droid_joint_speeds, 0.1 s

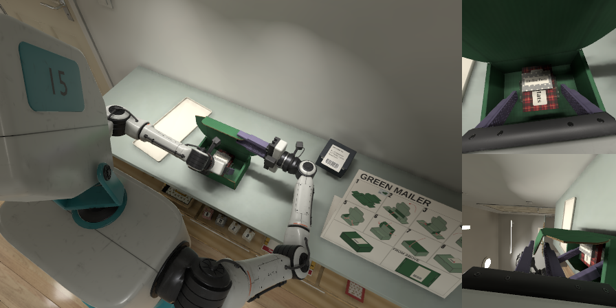R joints 40 30 -35 67 131 -71 8, 550 -61 1007, 6 100 -1, -10 0 -100, 26. L joints 70 14 -99 97 37 -80 94, 504 11 819, 51 2 -86, 3 -100 0, 115. Torso joints 388. Base. Camera 9 -316 1776, 49 27 -83, 50 -87 2

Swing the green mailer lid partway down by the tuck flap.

[0.16, 0.37, -0.10, 0.01, 0.20, -0.16, 1.03, 0.80, 0.03, 0.00, 0.03, 0.04, 0.03, -0.06, 0.00, 0.10, -0.001, 0.000, 0.000, 0.00]
